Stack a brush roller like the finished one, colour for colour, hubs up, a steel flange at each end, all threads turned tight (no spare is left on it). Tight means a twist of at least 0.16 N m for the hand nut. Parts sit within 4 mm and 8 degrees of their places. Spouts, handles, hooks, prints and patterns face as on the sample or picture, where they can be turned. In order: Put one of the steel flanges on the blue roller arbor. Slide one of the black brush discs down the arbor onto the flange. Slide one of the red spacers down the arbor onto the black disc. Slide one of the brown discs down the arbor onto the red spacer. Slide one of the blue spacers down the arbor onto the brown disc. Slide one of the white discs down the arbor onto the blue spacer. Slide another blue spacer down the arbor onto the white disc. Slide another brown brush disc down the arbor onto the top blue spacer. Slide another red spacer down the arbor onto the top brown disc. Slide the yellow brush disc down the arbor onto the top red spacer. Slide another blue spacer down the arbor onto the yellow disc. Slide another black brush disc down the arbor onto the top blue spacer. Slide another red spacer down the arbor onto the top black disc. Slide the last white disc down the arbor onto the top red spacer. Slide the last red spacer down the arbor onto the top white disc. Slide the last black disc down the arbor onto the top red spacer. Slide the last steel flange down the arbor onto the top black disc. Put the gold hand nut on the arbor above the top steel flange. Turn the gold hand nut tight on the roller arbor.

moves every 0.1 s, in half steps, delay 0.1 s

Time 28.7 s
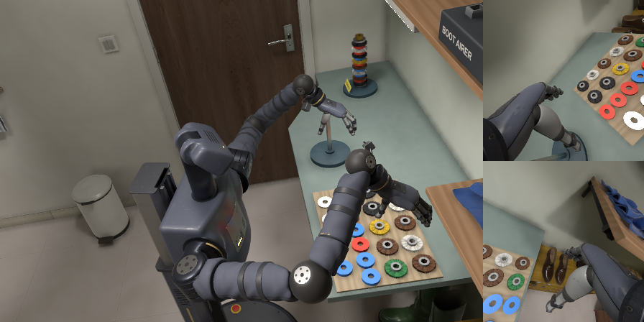C539 R570735456500600500598500479096t515488623i521606624m504606625r487607622l472604602e504715397 L545753582500600500402500521096t515512623i521394624m504394625r487393622l472396602e470757616

hold
Lm500502500
Li498500500m500519499r500511501l500502501
Li496500500m500544485r500542494l502524507
Li495500500m502555462r502563467l506554496
Lm502541456r503551448l507561468
Li498500500m502518469l505539455
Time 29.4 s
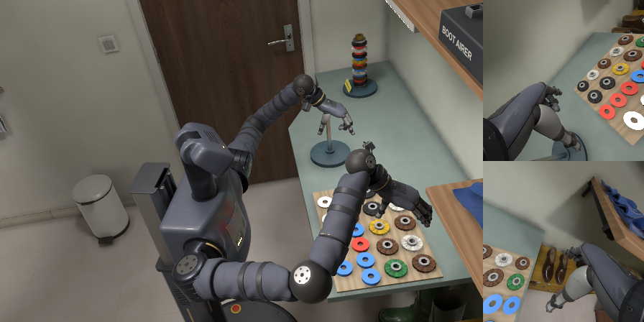C539 R570735456500600500598500479096t515488623i521606624m504606625r487607622l472604602e504715397 L545753582500600500402500521076t515512623i517395624m505447599r488449603l476437606e470757616

Ll501511465
Lm500501494l500499484
Lt500499500i500501500m500500495r500499495l500499494
R491496487 L495512493496504502500t500491501i500509501l501500497
R477492470 L488532481491508505500t500487501i500511501
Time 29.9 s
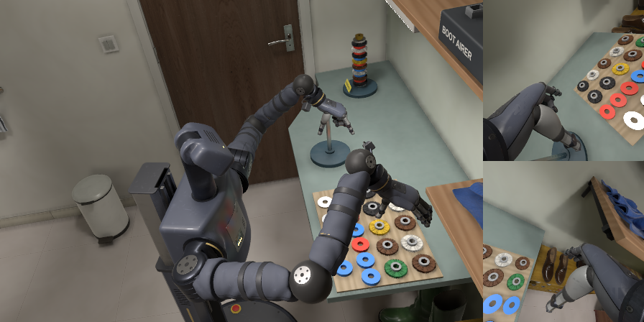C539 R569735456500600500598500479096t515488623i521606624m504606625r487607622l472604602e504715397 L545753581500600500402500521070t515511623i516396624m506457575r490460568l478461561e470757616

R461486446 L481554468485514509500t500485501i500514501
R447480427 L474570457481520510500t500487502i500514502m500500499r500500498l500500498
R440478416 L471582451477524512500t500496500i500504500m501500500r500500499l500500499
R438478416e443490422 L469586449477524514500t500489500i500509500m500500499
R438478418e435484425 L471586451475524514500t501477497i501521497m500500497r500500498l500499498
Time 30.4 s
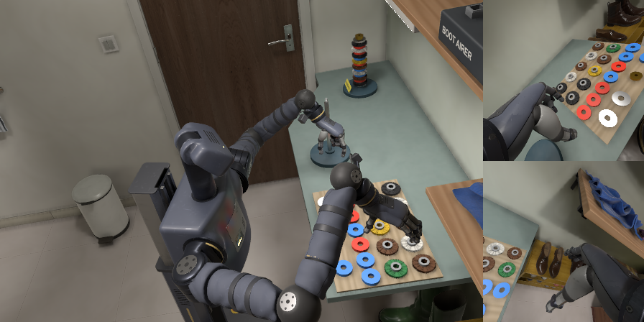C539 R559731441501600500598499479096t515488623i521606624m504606625r487607622l472604602e496715382 L539768572491599486407496536043t515494625i516414626m506456574r490460565l479461559e465770613

R438478418 L469586451475524514500t500497500i500503500m500500501r500500501l500500501
R438478416 L469586449477524514500t499510500i499490500
R440476416 L471586449477524512500t499516500m500500502
R440478416 L476574458479520510500
R438478416 L481554468485516509500
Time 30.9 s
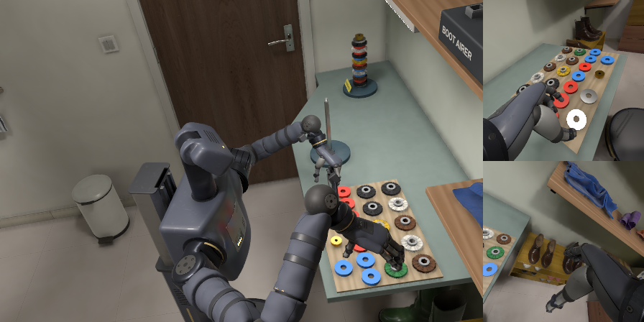C539 R540724416501600500598499479096t515488623i521606624m504606625r487607622l472604602e478715364 L529793557472590467419496558043t515493625i515413626m506457574r490460566l479461560e457785605

R438478418 L490532483491510505500
R440478418 L497512494
R448482431
R463486448
R479492470
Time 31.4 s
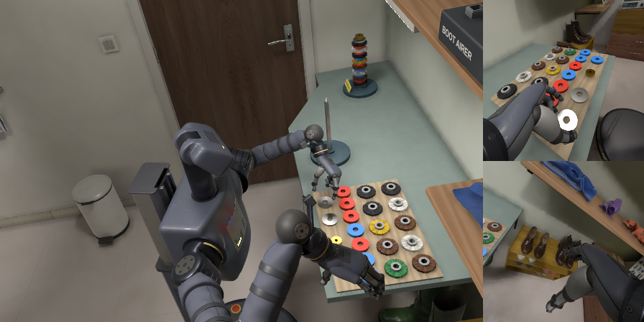C539 R525719396501600500598499479096t515488623i521606624m504606625r487607622l472604602e460719352 L527799553467587464423497563046t515495624i515412626m506457574r490460566l479461560e455789603

R491496487
hold
L500500500
hold
L500510500
L502526500
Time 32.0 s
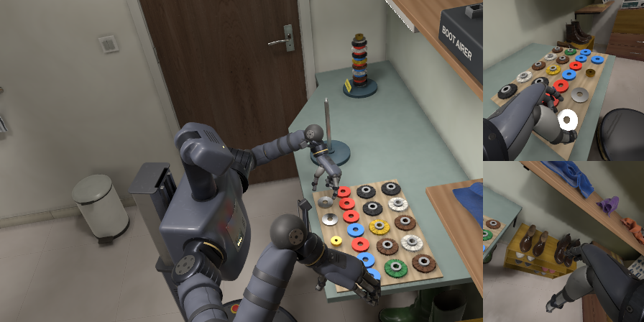C539 R523718393500600500598500479096t515488623i521606624m504606625r487607622l472604602e456720351 L527799553467587464423497563046t515495624i515412626m506457574r490460566l479461560e455789603

L502538500
L502540500
L502534500
L500530500
L500520500
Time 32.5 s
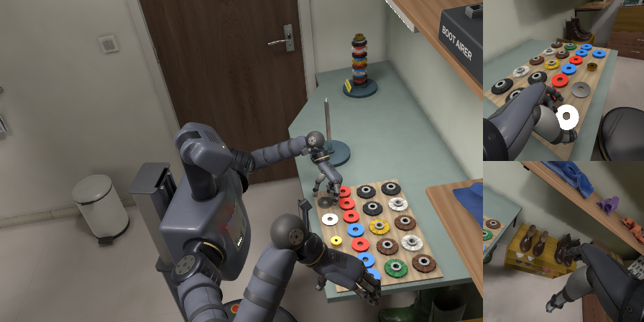C539 R523718393500600500598500479096t515488623i521606624m504606625r487607622l472604602e456719351 L528807553467587464423497563046t515495624i515412626m506457574r490460566l479461560e453792601

L500508500
hold
hold
L491502505
L483498512
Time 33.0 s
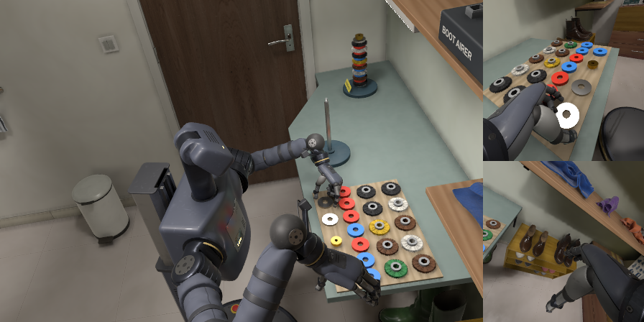C539 R523718393500600500598500479096t515488623i521606624m504606625r487607622l472604602e456719351 L528809553468587464422498563046t515495624i515412626m506457574r490460566l479461560e452792600

L481498514500500500500
L481500514496500496500
L485502513493500491500
L487504511489500487500i500502500
L491506507489500487500
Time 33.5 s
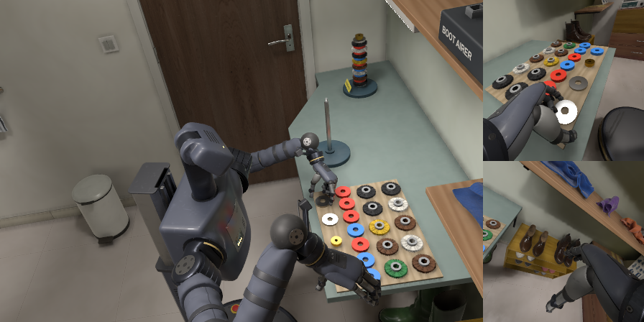C539 R523718393500600500598500479096t515488623i521606624m504606625r487607622l472604602e456720351 L524810557471588461422502563046t515495624i515411625m506457574r490460566l479461560e446794598

L493506505493500491500i500502500
L498504504496500496500i500502500
hold
hold
Lt499495500
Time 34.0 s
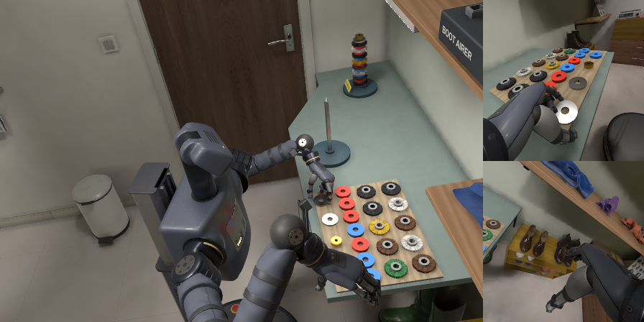C539 R523718393500600500598500479096t515488623i521606624m504606625r487607622l472604602e456719351 L523810558477587456423511563045t516495624i515412625m506457574r490460566l479461560e442797595

Lt499494500i500501500
Li501500500
Lt499495500i501500500
Lt499495500i500501500
Li499500500
Lt499501500i499501500
Lt499497500i500506500m500500499r500500499l500500499
Lt500492500i501510500m500500497r500500497l501500497
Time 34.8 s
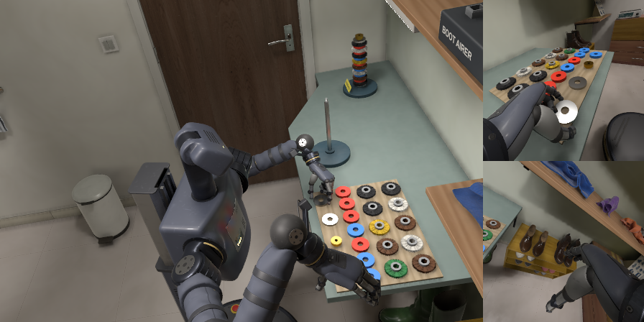C539 R523718393500600500598500479096t515488623i521606624m504606625r487607622l472604602e456720351 L523811558477587456423511563039t516488624i515412625m506457574r490460566l479461560e442797595

Lt500490499i501511500
Lt500488499i501509500m500500497r500500497l501499497
Lt499488499i500507500m500500497r500500497l501500497
L500500498t499488499i500508500m500500497r500500497
Lm500500497r500500497l500500498
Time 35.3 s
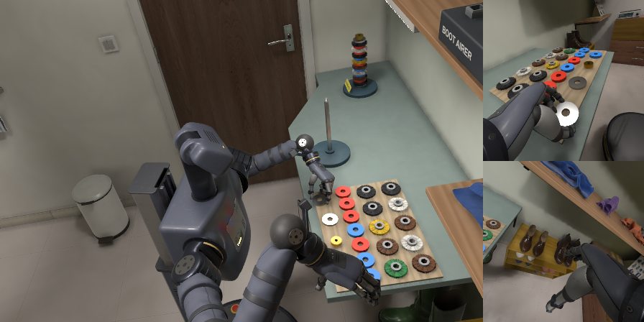C539 R523718393500600500598500479096t515488623i521606624m504606625r487607622l472604602e456719351 L522811558477587456423511563033t516486624i515418625m506456570r490460562l479461556e442797595

Lt500489499m500500497r500500497l500500498
Lm500500497l500500498
Lm500500497r499499497l500499498
L502498500
L502484500m500499498
L504464500
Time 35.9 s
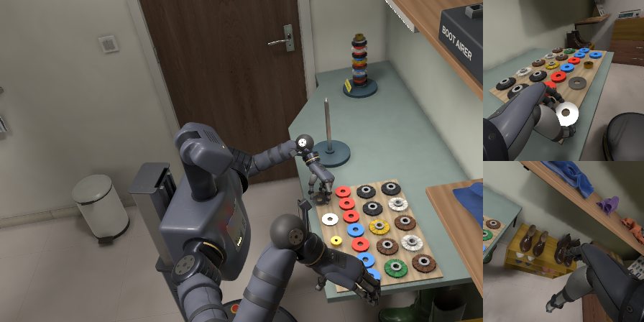C539 R523718393500600500598500479096t515488623i521606624m504606625r487607622l472604602e456719351 L522810558477587456423511563033t516486625i515419626m506456565r490459557l479460552e442797595

L522442502500492500500m500499498r500498499l500499499
R500500500 L540424506500482500500
L547416517500474500500
L545414530500470500500
L534414547500470500500
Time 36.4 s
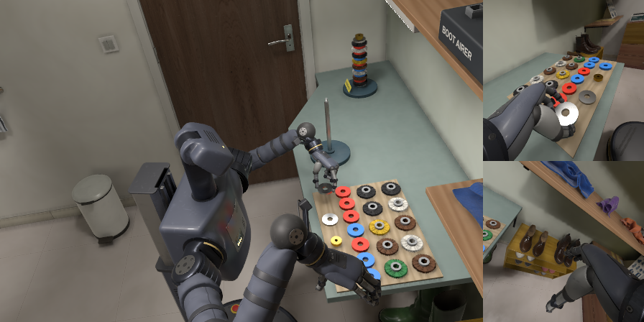C539 R523718393500600500598500479096t515488623i521606624m504606625r487607622l472604602e456719351 L530795559482587454416511553033t515485624i515418626m506455562r490458556l478459551e450792600

L518416562500470500500
L507418569500470500500
L505420571500472500500
L505420571500472500500
L505420571500472500500
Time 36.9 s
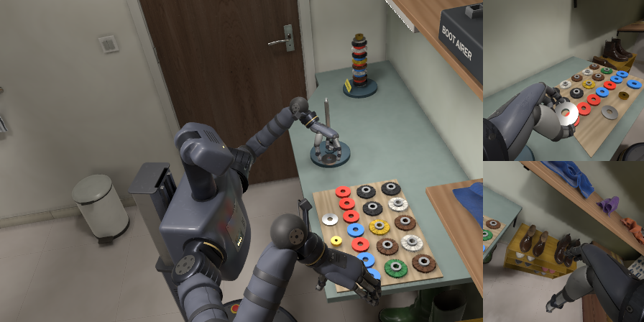C539 R523718393500600500598500479096t515488623i521606624m504606625r487607622l472604602e456719351 L536772575495587451405511528033t515485624i515418626m506455562r490458556l478459551e455784606

L505420571500470500500e514456525
L505420571500470500500
L505420571500472500500
L507422573500472500500
L507430579502470500500
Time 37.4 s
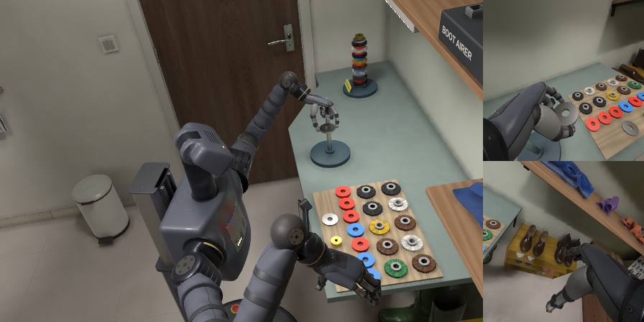C539 R523718393500600500598500479096t515488623i521606624m504606625r487607622l472604602e456720351 L538751595509587451401511501033t515485624i515418626m506455562r490458556l478459551e460773612

L508440585502468500500
L507458591500468500500
L509474593500470500500
L508490579502476500500
L504498559502482500500
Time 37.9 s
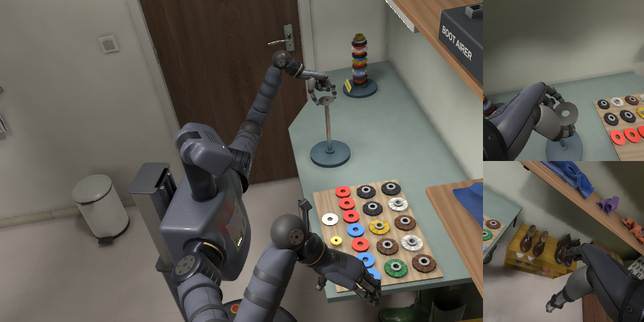C539 R523718393500600500598500479096t515488623i521606624m504606625r487607622l472604602e456720351 L541737618522587455404511473033t515485624i515418626m506455562r490458556l478459551e464762616

L501502530
hold
hold
hold
L500516498e488508499
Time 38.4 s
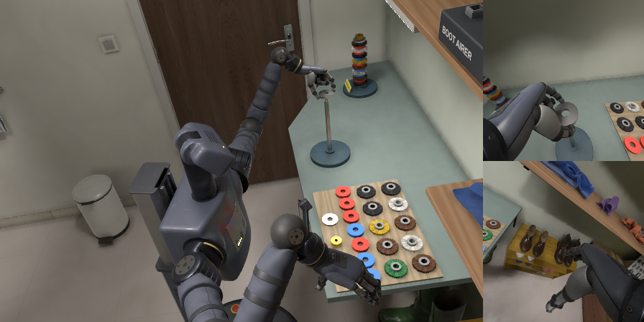C539 R523718393500600500598500479096t515488623i521606624m504606625r487607622l472604602e456720351 L541737626526587458407511466033t515485624i515418626m506455562r490458556l478459551e464761616

L500532498
L498536500
L498532500t502490499i501509499l500499500
L500530500
L500536500
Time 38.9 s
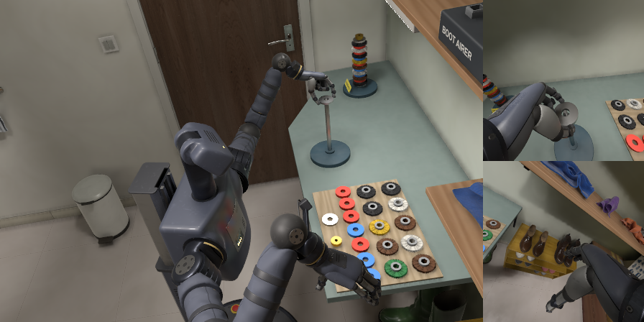C539 R523718393500600500598500479096t515488623i521606624m504606625r487607622l472604602e456720351 L541744626525587458407511466033t515485624i515418626m506455562r490458556l478458551e461766615

L500558500
L500584500
L500600500
L500604500e465558470
L498604500e465554469
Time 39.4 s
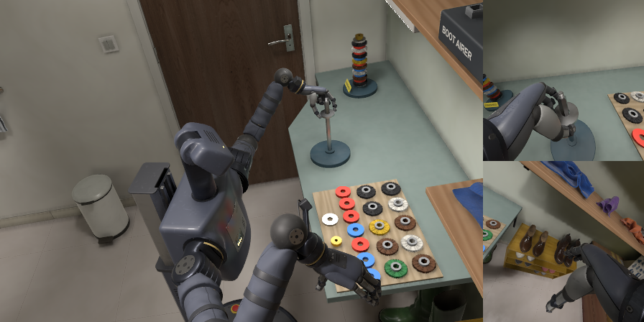C539 R523718393500600500598500479096t515488623i521606624m504606625r487607622l472604602e456720351 L542762626525587458407511466033t516485625i515418625m506455562r490457556l478458551e456778610

L498606498e469552465
L500606498e473548463
L500604500
L500594500
L500580500
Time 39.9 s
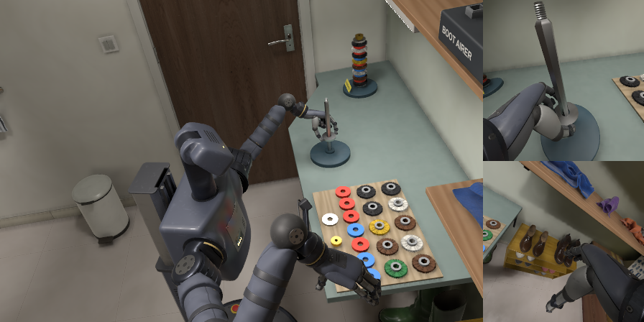C539 R523718393500600500598500479096t515488623i521606624m504606625r487607622l472604602e456719351 L541791626525587458407511466033t516485625i515418625m506455562r490457556l478458551e449791601

L500558500
L498536498
L500514498
hold
hold
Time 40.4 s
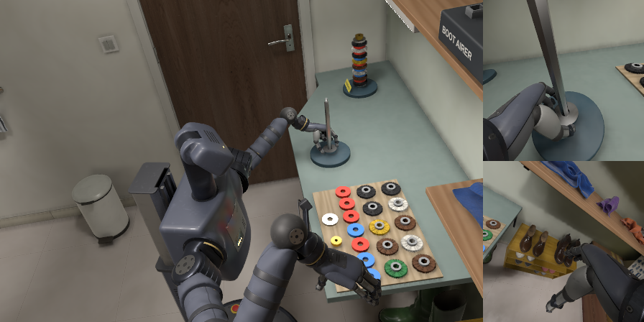C539 R523718393500600500598500479096t515488623i521606624m504606625r487607622l472604602e456719351 L541805626526587458407511466033t516485625i515418625m506455562r490457556l478458551e447796596

L502498500t500495500i500504500
Lt501500500i500500501
L502498500t500501500i500498500
Lt500502500i500497500
Lt500503500i500496500
Lt500508500i500495500m500501503r500501502l500501501
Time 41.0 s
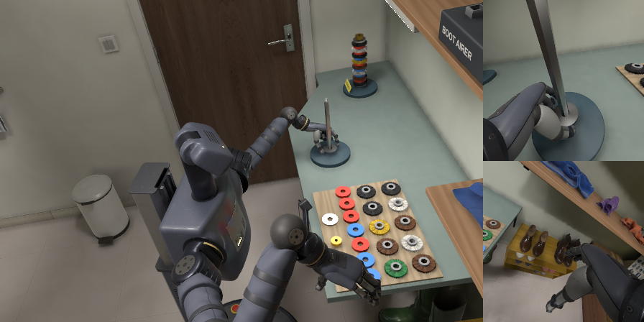C539 R523718393500600500598500479096t515488623i521606624m504606625r487607622l472604602e456720351 L542805626526587458407511466037t516487625i515415626m506455562r490457556l478458551e447796596

Lt499504500i500500499m500501506r500501504l501502505
L500484500t499511500i500493500l500501503
L500458500t499510500i500492500m500500506r500501506l501502505
L500430500m500500506l501501504
L500406502m500500505r500501505
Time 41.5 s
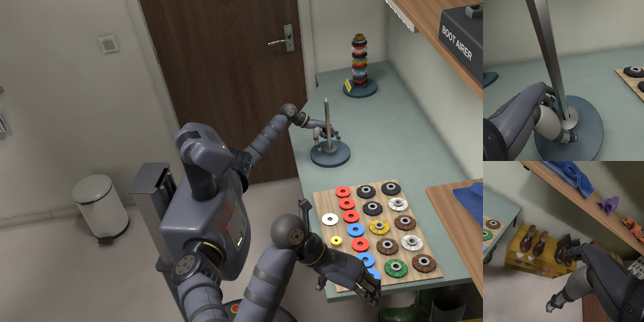C539 R523718393500600500598500479096t515488623i521606624m504606625r487607622l472604602e456720351 L542801626526587458407511466052t515499625i514407626m506456569r490459561l478460555e448794598

L500394502m500500503r500500502l500500502
L500392502r500500502l500500502
L500392500m500500501
L500390500
L500390500
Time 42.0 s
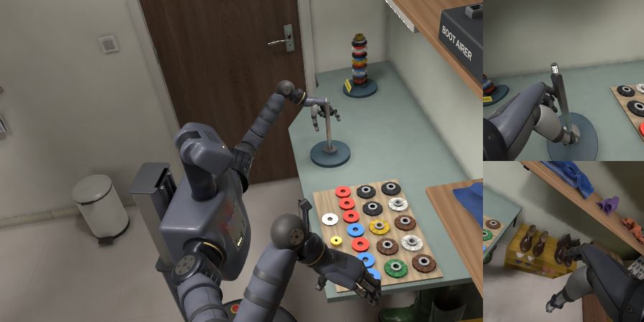C539 R523718393500600500598500479096t515488623i521606624m504606625r487607622l472604602e456720351 L542770626526587458407511466056t515502625i515405626m506456574r490459566l479461560e453783607

L500392502
L500392502e527430531
L500392500
L514408481500498502500
L532432455498496502500
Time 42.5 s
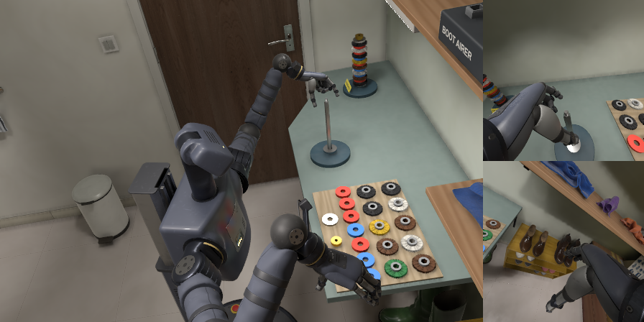C539 R523718393500600500598500479096t515488623i521606624m504606625r487607622l472604602e456720351 L542741626526587458407511466056t515502625i515405626m506456574r490459566l479461560e462766615

L548472434498494504500
L558512423498494504500
L558544423498496504500
L553560429498496502500
L548570434498496502500e488508499
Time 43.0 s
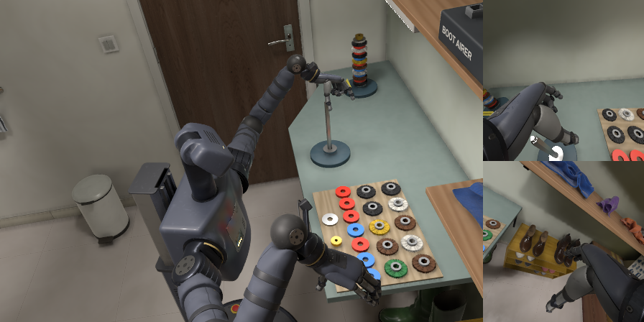C539 R523718393500600500598500479096t515488623i521606624m504606625r487607622l472604602e456720351 L556741608524587458408507461056t515502625i515405626m506456574r490459566l479461560e465758617

L546576438498496502500
L544580440498496504500
L544582440
L544580438498496502500
L544578440498496502500
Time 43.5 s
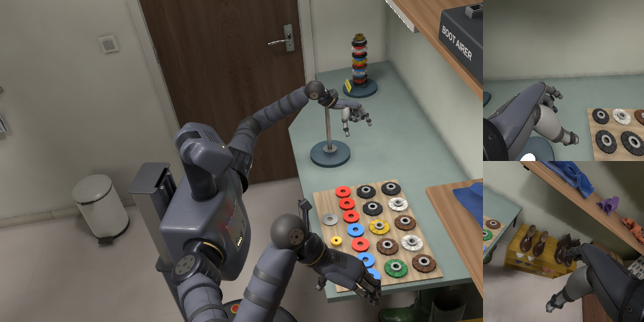C539 R523718393500600500598500479096t515488623i521606624m504606625r487607622l472604602e456719351 L568762591523587457409503458056t515502625i515405626m506456574r490459566l479461560e464759616

L544578440500496502500
L544578440500496502500
L546578440498494502500
L546578440498494504500
L546578442e578386481
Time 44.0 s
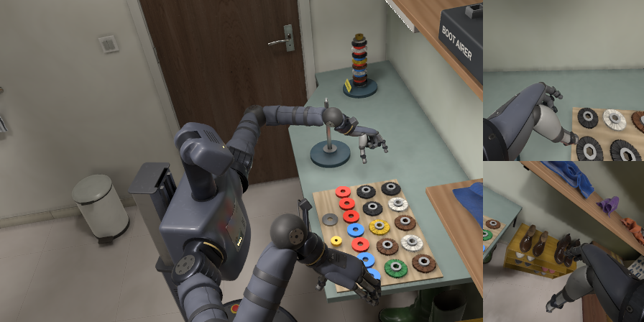C539 R523718393500600500598500479096t515488623i521606624m504606625r487607622l472604602e456719351 L580783574522587457411500454056t515502625i515405626m506456574r490459566l479461560e471747617

L544576444500496502500e596400461
L537568447498496502500
L530550459498498502500
L518530476
L507510491500498500500
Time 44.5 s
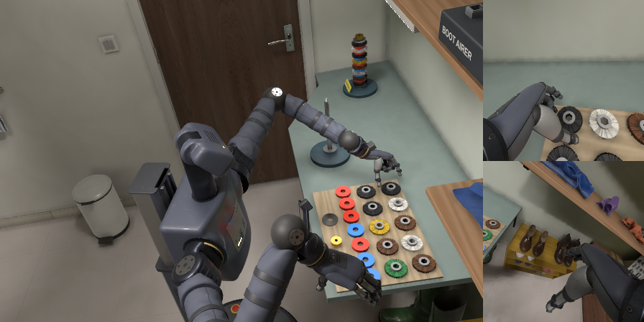C539 R523718393500600500598500479096t515488623i521606624m504606625r487607622l472604602e456720351 L589800561521588456412497452056t515502625i515405626m506456574r490459566l479461560e493725609

hold
hold
L500504500
L502520502
L504536504e519496488
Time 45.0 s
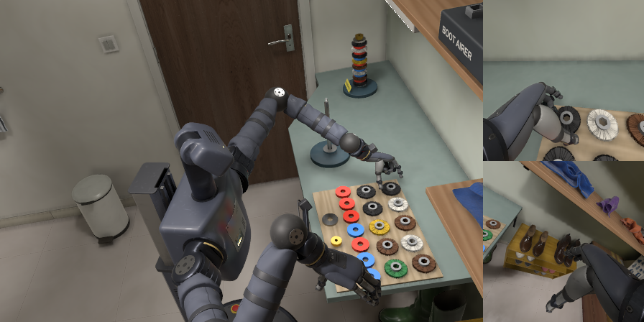C539 R523718393500600500598500479096t515488623i521606624m504606625r487607622l472604602e456720351 L590802561521587456413497451056t515502625i515405626m506456574r490459566l479461560e495725607

L504540502e524492484
L502532500t500498500i500503500e521498486
L500520500t500497500i500504500e511500493
L500508502e504500496
Lt500497500i500503500
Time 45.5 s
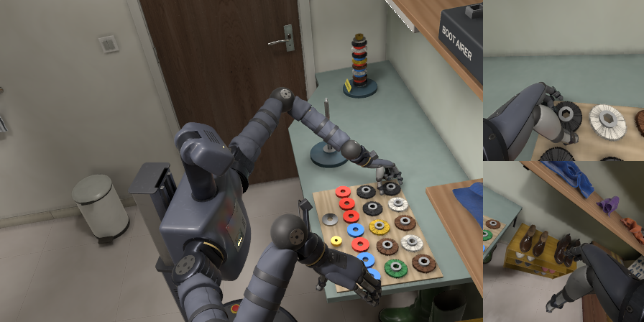C539 R523718393500600500598500479096t515488623i521606624m504606625r487607622l472604602e456719351 L591810561521587456413497452052t515500625i515408626m506456574r490459566l479461560e500724604

L500500500t500497500i500504500
hold
Lt500497500i500504500
Li500504500
Lt500497500
Lt500498500l500500499
Lt501493500i501507500m500500497r500500497l500500498
